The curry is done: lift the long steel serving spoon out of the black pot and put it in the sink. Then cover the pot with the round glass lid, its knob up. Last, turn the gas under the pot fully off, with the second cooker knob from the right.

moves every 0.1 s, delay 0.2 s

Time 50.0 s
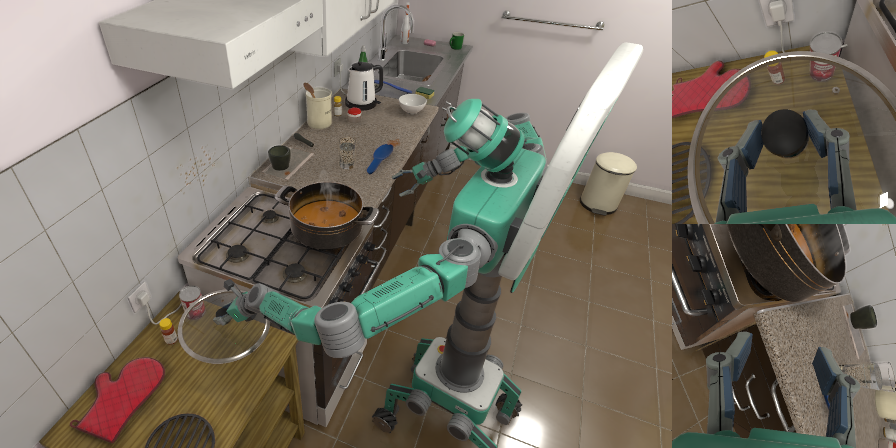C540 R559783634416554504463438569065e676742672 L408791488430565528537500593042e503723416

R492524479515500503500 L522457534501506501500
R492524479515501503500 L525461539501506501500
R491523479515501503500 L526462539500507501500
R492524478515501503500e473537482 L527464540500507501500
R492524478515500503500e476536480 L528467541501506501500
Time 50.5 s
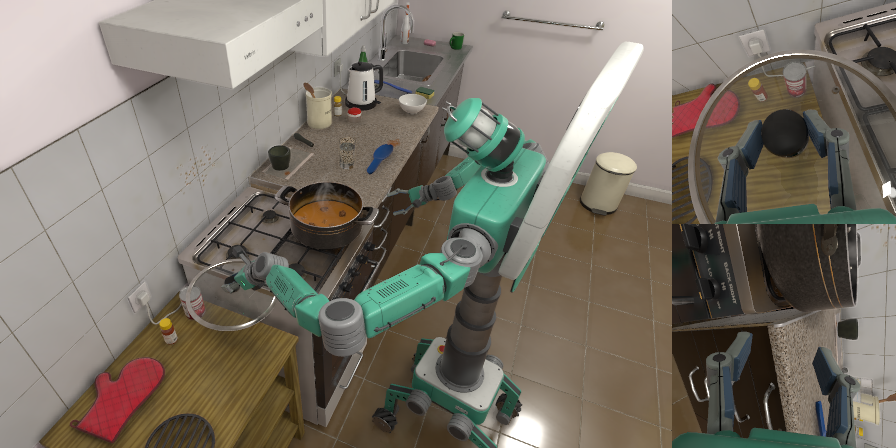C540 R553797622413545519469419549065e661761667 L418771504433565535547500589042e502718417

R492524478515500503500 L529471543501507501500
R492523478515501504500 L529474544501507501500
R492524478515501504500 L530481544501507501500
R492524478514500503500 L531485544501507501500
R492523478514500503500 L532490544500508500500
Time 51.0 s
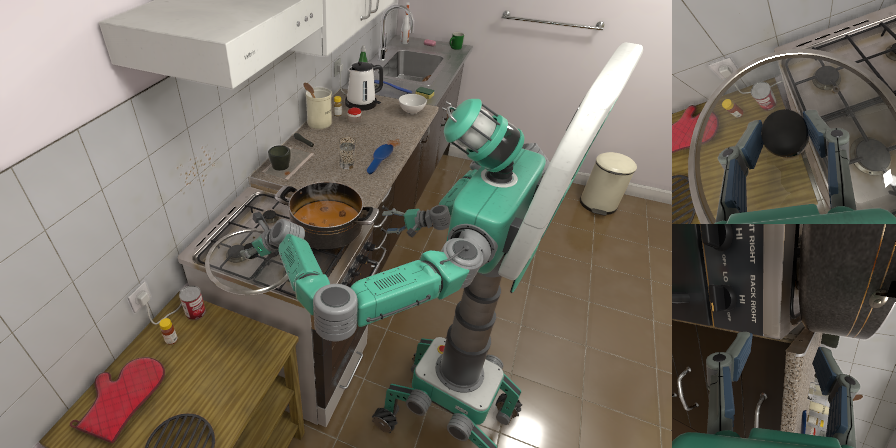C540 R547811609411532531475406524065e649778654 L432757527437565543557500582042e497713426

R492523478515501503500 L532494544500507500500
R492524477515501503500 L532496545501507501500e489500532
R491523478515500502500e481520469 L532497544501508501500
R492523478514500502500 L532497544500508500500
R492523478514501503500 L532497544500507500500
